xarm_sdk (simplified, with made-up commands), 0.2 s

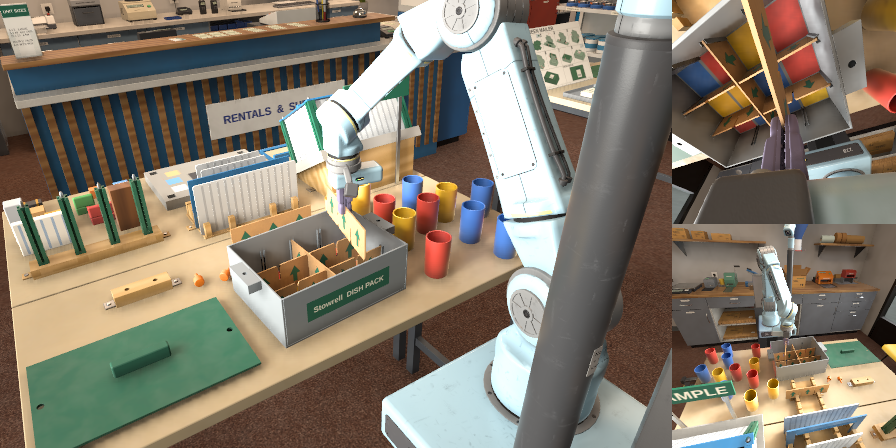R 531 53 180, 2 0 -100, -19 -98 0, 2. Base. Camera -241 535 661, 75 -44 -50, -53 -85 -3
arm.set_servo_cartesian([531.0, 52.6, 180.1, 179.9, -1.0, -11.2])
arm.set_gripper_position(20)
base.move(0.0, 0.0, 0.0)

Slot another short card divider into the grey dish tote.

arm.set_servo_cartesian([530.5, 51.7, 173.1, 179.9, -1.0, -4.7])
arm.set_gripper_position(0)
base.move(0.0, 0.1, 0.0)
